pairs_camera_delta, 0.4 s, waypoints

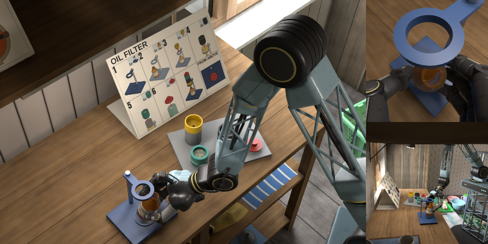R -91 242 1602, -71 41 57, 7 -77 64, 47, tips 0 -33 176, 30 26 177, 0 37 179, -30 28 177. Camera 1480, 1 -63 -77

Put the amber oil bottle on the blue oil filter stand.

position x=-20 y=+5 z=+0 rotation rx=+0.0 ry=+0.8 rz=-0.6 grip=-15 thumb thumb_x=+0 thumb_y=+9 thumb_z=-3 index index_x=+0 index_y=-1 index_z=+0 middle middle_x=+0 middle_y=-15 middle_z=-3 ring ring_x=+0 ring_y=+0 ring_z=-1
